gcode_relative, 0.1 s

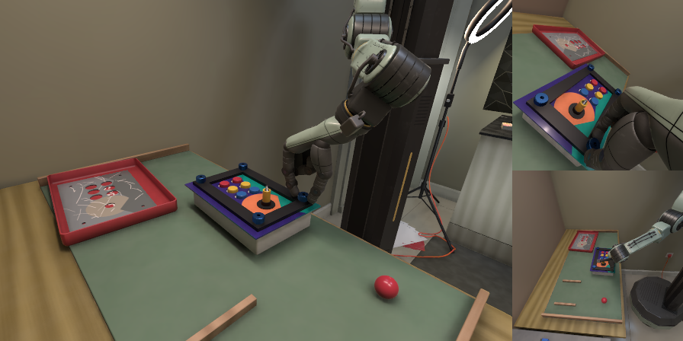R 411 401 895, -1 0 -100, 52 -86 0, 10, tips 20 36 149, 21 75 150, 9 54 75, -13 52 67. Base. Camera 647 860 1166, -26 -87 -41, -96 27 3

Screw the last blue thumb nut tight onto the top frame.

G91 G1 X0.0 Y0.0 Z0.0 A0.2 B0.1 C9.0 S14.0
M100 (thumb) 0.1 -1.0 0.0
M100 (index) 0.0 1.2 0.0
